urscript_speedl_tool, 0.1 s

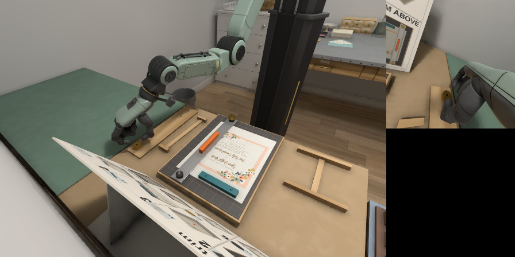R -215 443 496, -5 100 -2, -91 -5 -40, 22, tips 22 28 129, 23 85 130, 8 52 89, -13 48 80. Base. Camera 476, -2 62 78, 100 4 0

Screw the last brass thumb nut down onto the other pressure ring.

speedl(in_tool([0.000, -0.002, 0.055, 0.00, 0.00, 0.00]), a=5)
rq_move(208)
set_thumb([0.000, 0.000, 0.000])
set_index([0.000, 0.000, 0.000])
set_middle([0.000, 0.000, 0.000])
set_ring([0.000, 0.000, 0.000])
set_base([0.000, 0.000, 0.00])
